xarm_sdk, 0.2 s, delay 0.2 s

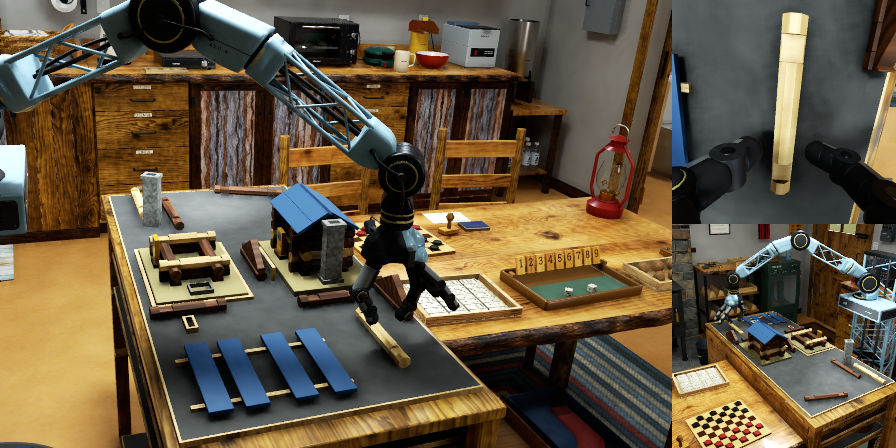R 788 -425 945, 0 1 -100, 100 3 0, 36, tips 0 -31 175, 30 123 159, 0 28 178, -30 124 157. Camera 226 -1469 1564, 37 86 -36, 93 -37 7
arm.set_servo_cartesian([787.7, -424.7, 944.5, 179.9, -0.3, 91.7])
arm.set_gripper_position(202)
arm.move_thumb(0.0, -31.0, 175.4)
arm.move_index(30.3, 122.7, 158.8)
arm.move_middle(0.0, 28.5, 177.9)
arm.move_ring(-30.3, 124.2, 156.8)

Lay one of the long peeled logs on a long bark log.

arm.set_servo_cartesian([788.3, -424.4, 929.7, 179.5, 0.1, 90.5])
arm.set_gripper_position(203)
arm.move_thumb(0.0, -31.2, 175.3)
arm.move_index(30.3, 125.3, 156.4)
arm.move_middle(0.0, 29.0, 177.9)
arm.move_ring(-30.3, 123.9, 157.2)
